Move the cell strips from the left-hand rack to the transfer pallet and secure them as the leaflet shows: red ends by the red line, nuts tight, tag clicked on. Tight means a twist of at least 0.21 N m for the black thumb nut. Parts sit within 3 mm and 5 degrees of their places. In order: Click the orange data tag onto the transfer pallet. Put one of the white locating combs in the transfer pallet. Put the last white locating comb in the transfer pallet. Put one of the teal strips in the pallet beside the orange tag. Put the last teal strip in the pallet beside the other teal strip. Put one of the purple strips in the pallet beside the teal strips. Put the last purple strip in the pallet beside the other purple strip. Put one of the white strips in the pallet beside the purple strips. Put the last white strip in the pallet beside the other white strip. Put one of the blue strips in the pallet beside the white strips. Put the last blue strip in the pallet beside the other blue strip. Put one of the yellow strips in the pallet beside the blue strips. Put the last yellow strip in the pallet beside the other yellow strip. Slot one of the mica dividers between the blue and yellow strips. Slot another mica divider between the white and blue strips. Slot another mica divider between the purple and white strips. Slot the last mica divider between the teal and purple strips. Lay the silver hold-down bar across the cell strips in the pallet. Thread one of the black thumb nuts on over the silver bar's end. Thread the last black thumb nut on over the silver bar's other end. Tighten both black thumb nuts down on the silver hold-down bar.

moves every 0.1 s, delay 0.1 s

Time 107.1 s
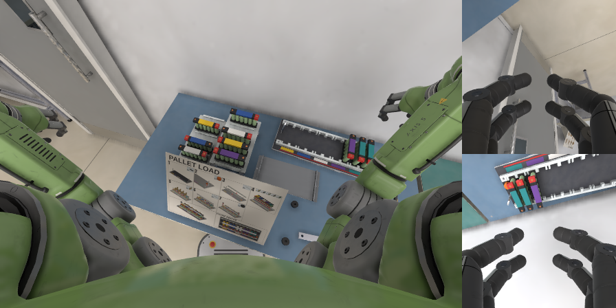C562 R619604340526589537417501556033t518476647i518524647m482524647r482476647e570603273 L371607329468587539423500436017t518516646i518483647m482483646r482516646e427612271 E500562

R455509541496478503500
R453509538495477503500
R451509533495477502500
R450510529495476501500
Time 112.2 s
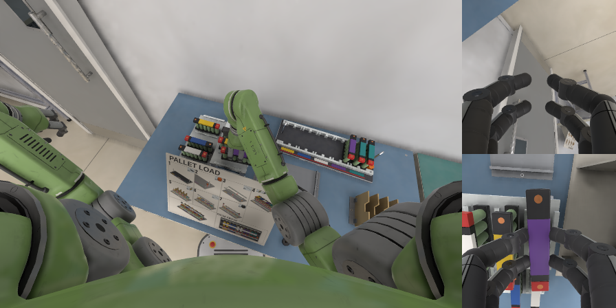C562 R510654336499600499479499402018t518484646i518517646m482517646r482483646e540610269 L371608329468587538423500436017t518516646i518483647m482483646r482516646e428612270 E500562

R563495491499481500500e517503484
R564497493499480499500e514502487
R563498495499480499500e511500491
R563499498498480499500e509499497
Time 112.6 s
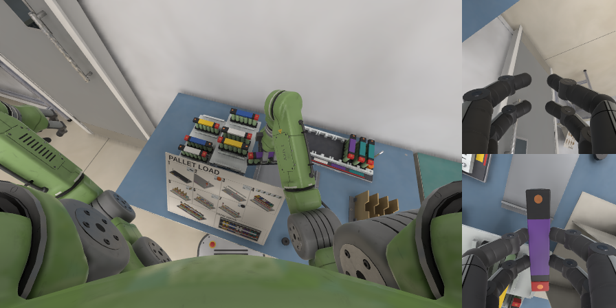C562 R537652333499600498508498400018t518484646i518517646m482517646r482483646e547611261 L371607329468587538423500436017t518516646i518483647m482483646r482516646e427612271 E500562

R564501501499480498500e509499503
R563504504499480498500e509499508
R563506507499479498500
R563507511499479499500
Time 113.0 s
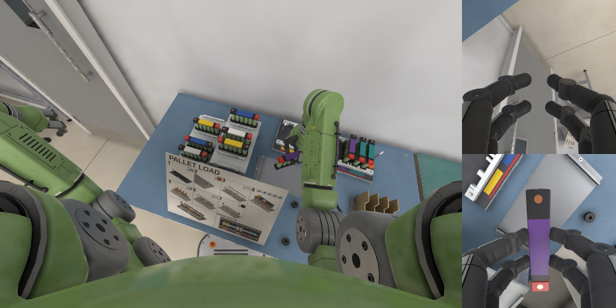C562 R564654333501600496537496407018t518484646i518517646m482517646r482483646e551611262 L371607329468587538423500436017t518516646i518483647m482483646r482516646e427612271 E500562

R561509515500480499500
R559512519500480498500
R558513522500480498500
R557514524501480498500
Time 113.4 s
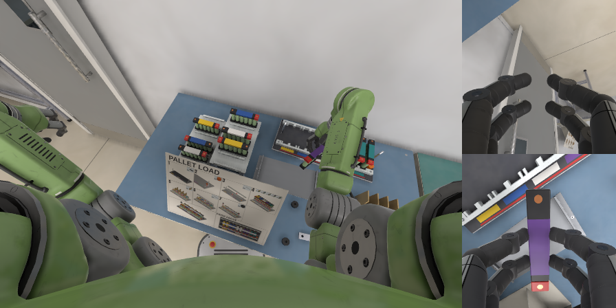C562 R590659340502600495563494423018t518484646i518517646m482517646r482483646e558610272 L371607329468587538423500436017t518516646i518483647m482483646r482516646e427612270 E500562

R555515526501481498500
R553516528501481498500
R552516529501481498500
R548515528501483498500
